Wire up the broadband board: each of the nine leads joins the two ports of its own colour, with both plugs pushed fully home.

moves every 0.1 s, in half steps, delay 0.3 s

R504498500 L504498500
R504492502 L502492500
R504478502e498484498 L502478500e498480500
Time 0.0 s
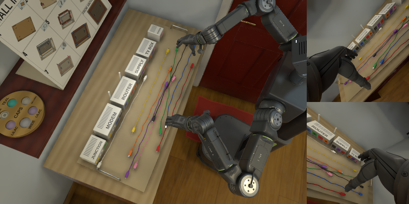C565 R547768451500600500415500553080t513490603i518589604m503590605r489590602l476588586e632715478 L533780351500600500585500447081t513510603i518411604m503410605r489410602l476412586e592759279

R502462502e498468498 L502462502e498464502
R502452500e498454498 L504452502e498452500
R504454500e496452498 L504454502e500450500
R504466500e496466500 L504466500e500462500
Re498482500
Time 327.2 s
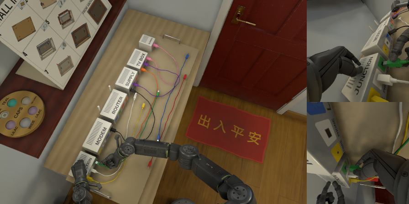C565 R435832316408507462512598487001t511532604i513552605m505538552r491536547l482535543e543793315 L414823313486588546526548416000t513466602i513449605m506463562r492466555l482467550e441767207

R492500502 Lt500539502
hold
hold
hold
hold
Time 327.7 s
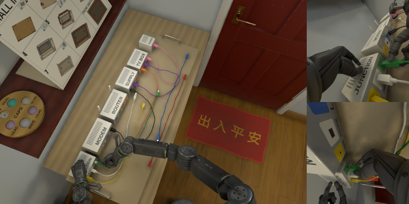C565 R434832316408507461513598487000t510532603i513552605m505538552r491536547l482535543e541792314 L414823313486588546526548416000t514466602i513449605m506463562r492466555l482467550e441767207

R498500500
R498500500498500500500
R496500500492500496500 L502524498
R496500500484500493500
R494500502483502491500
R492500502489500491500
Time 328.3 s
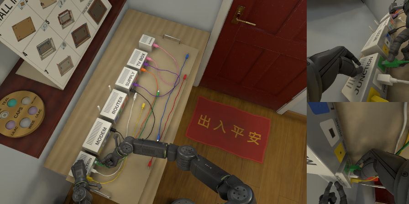C565 R434832316408507461513598487000t510532603i513552605m505538552r491536547l482535543e541792313 L414823313486588546526548416000t514466602i513449605m506463562r492466555l482467550e441767207

R488498503494500492500 L502526498
R486496505498500494500
R484494503498500494500
R486494505498500494500 L502526498
R484494503
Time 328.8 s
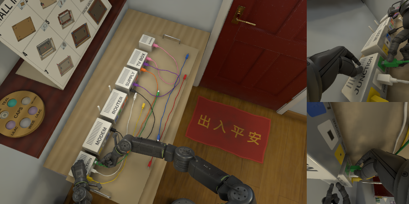C565 R433832317408508461518596479000t508532603i513552605m505538552r491536547l482535543e536789311 L414823313486588546526548416000t514466602i513449605m506463562r492466555l482467550e441767207

R484496503
hold
hold
hold
hold
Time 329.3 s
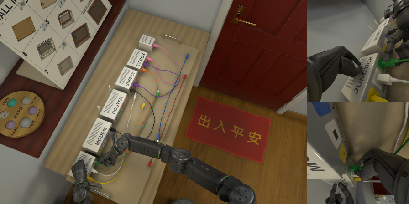C565 R431831317409511460521595477000t507534602i513553605m505538552r491536547l482535543e531785308 L414823313486588546526548416000t513465602i513449605m506463562r492466555l482467550e441768207

R496502498i505474488 Lt501540502
R500508498t508514495i504481492m500500502r500500501l500500501
R502510498t506499500i501494498m500499504r500497503l501498505 Lt502540503
Rt506489502i499504500m500499508r500498507l501498504
R508504496502502502500t506488502i497506500m500501506r500499507l501498505
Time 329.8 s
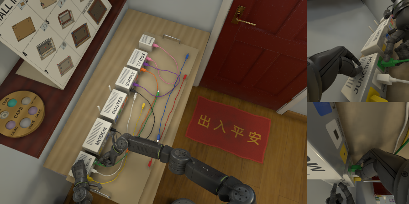C565 R431832317409511460521595477000t507534602i514553605m505538553r491536547l482535543e532786309 L414823313486588546526548416000t513466601i513449605m506463562r492466555l482467550e441768207

R517502489502502506500t505493501i498503500m500500505r500500506
R527500484505502510500t501499500i499499500l500500502
R531500482505500512500t500502500m500499502r500501503l500500501e564534534
R525500486t499502500
Lt500539503
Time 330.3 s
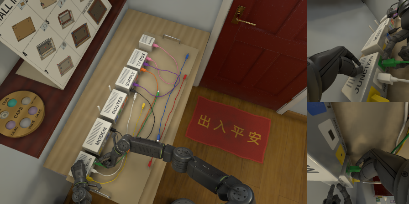C565 R433832316408509461518596479011t513522604i513556605m506537561r492533556l482532549e539791312 L413823313486588546526548416000t515466601i513449605m506463562r492466555l482467550e441767207

hold
Lt499539503
Rr500500499
hold
hold
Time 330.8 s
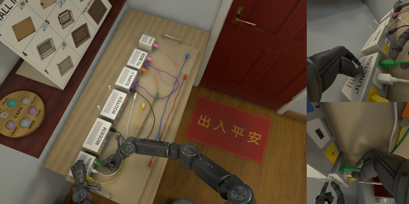C565 R437832314408506461515597480008t513524604i513554605m506536562r492534557l482532550e545793316 L413823313486588546526548416000t515465601i513449605m506463562r492466555l482467550e441767207

Rr500500499
hold
Rl500501501
Rr500500499
Lt499539503
hold
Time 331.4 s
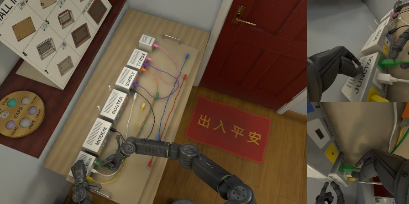C565 R437832314408506461515597480008t513524604i513554605m506536562r491534556l482533550e545793316 L414823313486588546526548416000t514465601i513449605m506463562r492466555l482467550e441767207

hold
Lt498540503
Rr501499499l501500500
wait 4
Rr499500500 Lt498539503
hold
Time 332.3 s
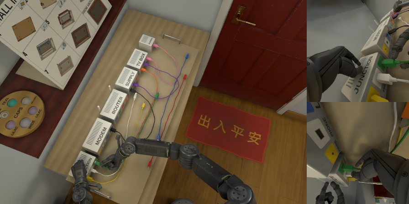C565 R437832314408506461515597480008t513524604i513554605m506536562r492533555l483533550e545793316 L414823313486588546526548416000t514465601i513449605m506463562r492466555l482467550e441767207

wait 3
Rr500500501l500499500
hold
hold
Lt499538504
Rr500501500
hold
Rt500504500i500496500l500501500
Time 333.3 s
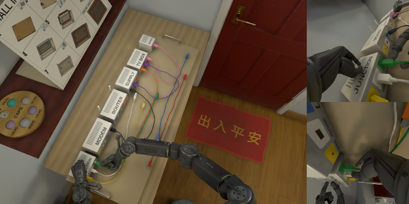C565 R437832314408506461515597480008t513524604i513554605m506536562r491534556l482532550e545793316 L414823313486588546526548416000t514465601i513449605m506463562r492466555l482467550e441767207

R498502498 L502526498
R498502496t500504500i501495500 L502528498
Rt500504500i501495500
Rt500504500i501495500 L502528500t499538504
Rt500504500i500495500 L502528500
Rt500504500i499500500
Rt500503499i500496499
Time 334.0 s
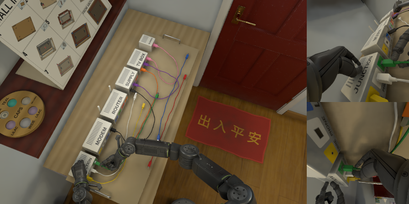C565 R437832314408506461515597480001t513529604i514549606m506536562r491534556l482533550e544793315 L414823313486588546526548416000t514465601i513449605m506463562r492466555l482467550e441768207

R498500502t501510497i502488496m500500499r500500498l500500499 Lt500539504
R496498506t502516494i503481493m500500497l501500498
R494496508t503518492i504480491r500500497
R492494508i502480491m500500497l501500498
R488494509m500500497r500500498l501500498 L502528500t500540504
